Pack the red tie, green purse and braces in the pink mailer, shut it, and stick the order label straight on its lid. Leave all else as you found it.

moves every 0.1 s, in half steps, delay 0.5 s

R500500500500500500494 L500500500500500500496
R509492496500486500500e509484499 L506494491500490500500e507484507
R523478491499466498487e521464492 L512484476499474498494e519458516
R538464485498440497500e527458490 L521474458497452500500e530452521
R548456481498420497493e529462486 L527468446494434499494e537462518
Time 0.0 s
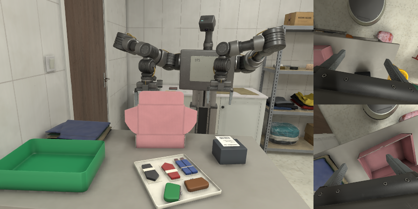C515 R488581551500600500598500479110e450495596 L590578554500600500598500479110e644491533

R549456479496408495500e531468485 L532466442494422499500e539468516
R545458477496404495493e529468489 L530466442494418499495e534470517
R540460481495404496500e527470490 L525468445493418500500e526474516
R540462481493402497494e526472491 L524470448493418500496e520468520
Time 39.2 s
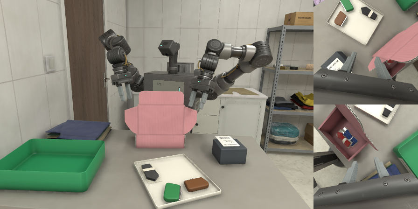C515 R464565519522597487452500412046e430493594 L546570490473591470433504574056e625508525

L455554387491468504504e416536455
L451554390490470507500e411540458
L447556393490470507504
L446556394490472507500
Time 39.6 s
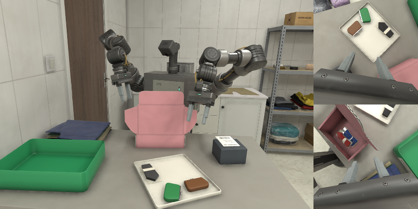C515 R464565519522597487452500412046e430493594 L541580465479589460417505555063e612513516

L443556393491476504500
L441558397491478504500
L442560409492480506500
L457562433494486505500
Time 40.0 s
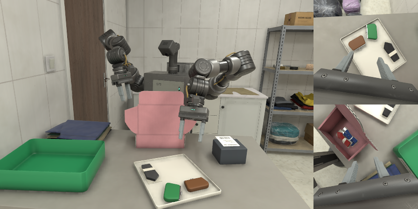C515 R464565519522597487452500412046e430493594 L531590443485586452406503535071e594520507

L474558460494492502500
L489538481496496501500
hold
hold
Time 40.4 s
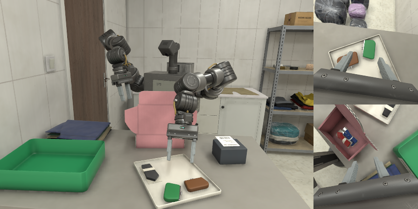C515 R464565519522597487452500412046e430493594 L519602422490584446402500519071e570534502

hold
hold
hold
L500502500
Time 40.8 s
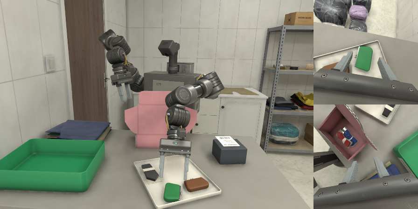C515 R464565519522597488452500412046e430493594 L516609416491582444401500515071e563542501

L500502500
hold
hold
L499520498
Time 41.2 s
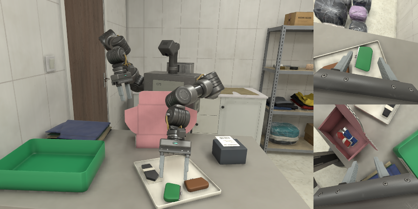C515 R464565519523597488452500412046e430493594 L516609416491582444401500515071e563542501

L500540497
L500550497
L500546500
L501536502
L500522500
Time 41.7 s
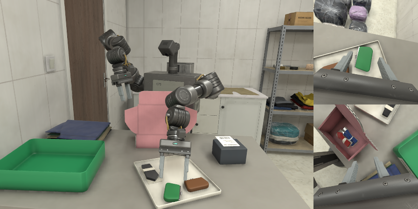C515 R464565519523597488452500412046e430493594 L516610416491582443401500515071e563543501

L500512500
hold
hold
L500498500500500500475
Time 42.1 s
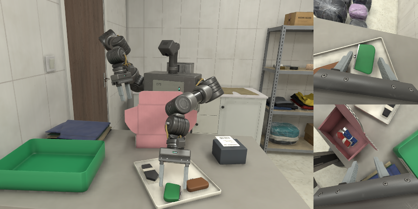C515 R464565519523597488452500412046e430493594 L516620416491582444401500515071e563549500

hold
hold
hold
hold
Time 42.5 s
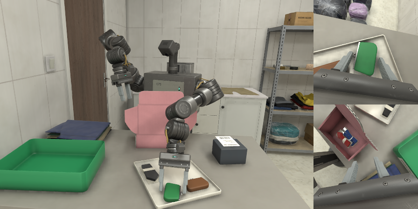C515 R464565519523597488452500412046e430493594 L516622416491582444401500515071e563550499

hold
L500494500
L500470500500500500492
L500444500
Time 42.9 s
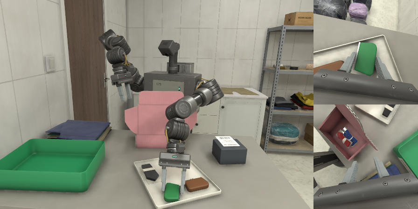C515 R464565519523597488452500412046e430493594 L516622416491582444401500515052e563550499

L500428503
L500432503500500500504
L498458501
L500486500
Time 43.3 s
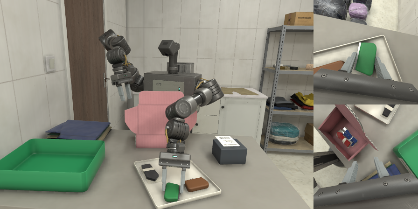C515 R464565519523597488452500412046e430493594 L516620416491582444401500515051e563549500

L500500500
hold
hold
hold
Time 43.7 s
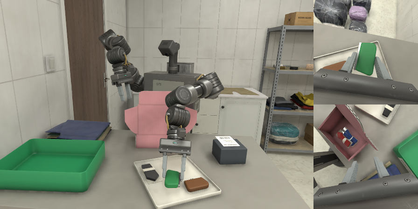C515 R464565519523597487452500412046e430493594 L516607416491582443401500515051e562542501

hold
L514488522502506499500e534470500
L529474551504512495500
L544456579505520494500
